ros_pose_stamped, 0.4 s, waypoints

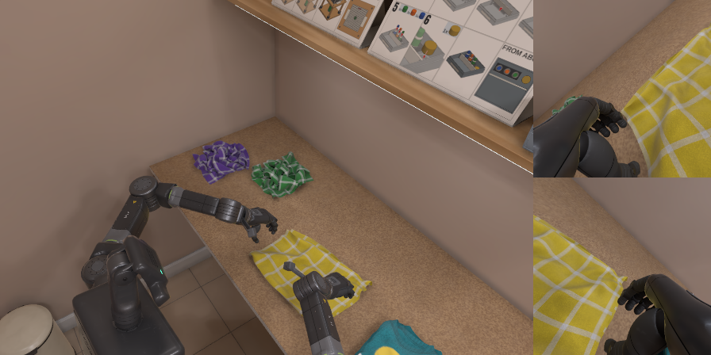R 585 -162 94, 9 1 -100, 99 7 9, 51, tips 15 14 124, 21 80 125, 4 80 125, -13 80 122, -28 83 110. L 580 166 86, 9 0 -100, -99 5 -9, 51, tips 15 -14 124, 21 -80 125, 4 -80 126, -13 -80 121, -28 -83 110. Base. Camera -4 -640 1239, 45 60 -66, 79 -61 -2
right_pose: {position: {x: 0.5855, y: -0.1621, z: 0.0935}, orientation: {x: 0.681, y: 0.731, z: 0.034, w: 0.031}}
right_gripper: {position: 0.0512}
right_thumb: {thumb_x: 0.0150, thumb_y: 0.0138, thumb_z: 0.1244}
right_index: {index_x: 0.0212, index_y: 0.0800, index_z: 0.1252}
right_middle: {middle_x: 0.0041, middle_y: 0.0798, middle_z: 0.1252}
right_ring: {ring_x: -0.0127, ring_y: 0.0804, ring_z: 0.1215}
right_little: {little_x: -0.0276, little_y: 0.0827, little_z: 0.1095}
left_pose: {position: {x: 0.5798, y: 0.1657, z: 0.0864}, orientation: {x: -0.687, y: 0.725, z: -0.032, w: 0.032}}
left_gripper: {position: 0.0511}
left_thumb: {thumb_x: 0.0152, thumb_y: -0.0138, thumb_z: 0.1243}
left_index: {index_x: 0.0210, index_y: -0.0796, index_z: 0.1253}
left_middle: {middle_x: 0.0036, middle_y: -0.0801, middle_z: 0.1256}
left_ring: {ring_x: -0.0130, ring_y: -0.0804, ring_z: 0.1214}
left_little: {little_x: -0.0277, little_y: -0.0826, little_z: 0.1096}
base: {forward: 0.0000, left: 0.0000, turn_left: 0.000}

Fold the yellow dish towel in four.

right_pose: {position: {x: 0.5282, y: -0.1539, z: 0.0348}, orientation: {x: 0.687, y: 0.725, z: 0.033, w: 0.031}}
right_gripper: {position: 0.0516}
right_thumb: {thumb_x: 0.0147, thumb_y: 0.0143, thumb_z: 0.1244}
right_index: {index_x: 0.0212, index_y: 0.0802, index_z: 0.1252}
right_middle: {middle_x: 0.0042, middle_y: 0.0795, middle_z: 0.1252}
right_ring: {ring_x: -0.0126, ring_y: 0.0802, ring_z: 0.1216}
right_little: {little_x: -0.0275, little_y: 0.0821, little_z: 0.1095}
left_pose: {position: {x: 0.5324, y: 0.1509, z: 0.0340}, orientation: {x: -0.688, y: 0.724, z: -0.030, w: 0.031}}
left_gripper: {position: 0.0520}
left_thumb: {thumb_x: 0.0154, thumb_y: -0.0136, thumb_z: 0.1243}
left_index: {index_x: 0.0210, index_y: -0.0798, index_z: 0.1253}
left_middle: {middle_x: 0.0037, middle_y: -0.0796, middle_z: 0.1256}
left_ring: {ring_x: -0.0129, ring_y: -0.0800, ring_z: 0.1214}
left_little: {little_x: -0.0276, little_y: -0.0820, little_z: 0.1096}
base: {forward: 0.0002, left: 0.0000, turn_left: 0.000}
